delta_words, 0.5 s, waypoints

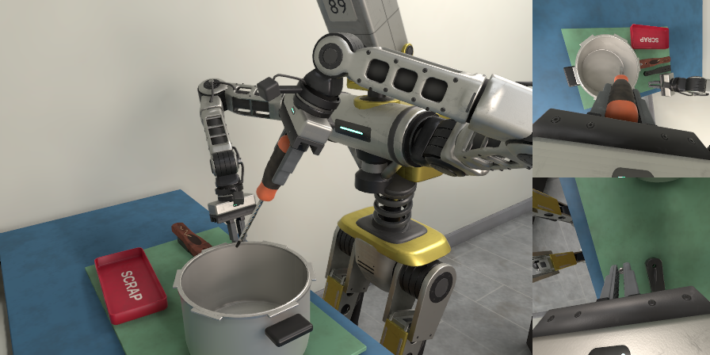R -85 542 973, 14 97 -21, -84 0 -54, 10. L 11 242 686, -44 88 18, -15 -27 95, 35. Base. Camera 611, -1 35 94, 100 3 0

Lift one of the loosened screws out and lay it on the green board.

R right 3 down 36 away 5 tipaway 0 close 2 L up 1 tipaway 0 close 10
